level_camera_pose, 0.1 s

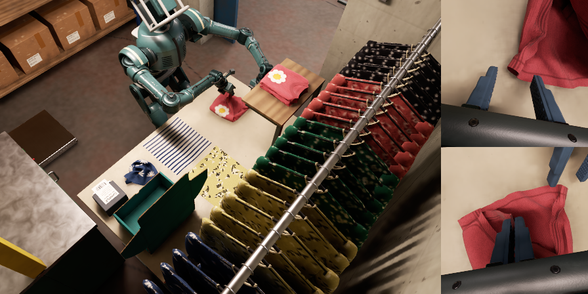R 104 1413 1274, 46 86 23, 73 -21 -65, 4. L 233 1454 1252, -27 92 -30, -75 0 66, 45. Base. Camera 1501, 2 84 54, 100 -3 0
R526853569546586523573479435004 L558863563473592470425500566045 B500500500

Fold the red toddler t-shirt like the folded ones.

R526853569546586523573479435005 L557867562
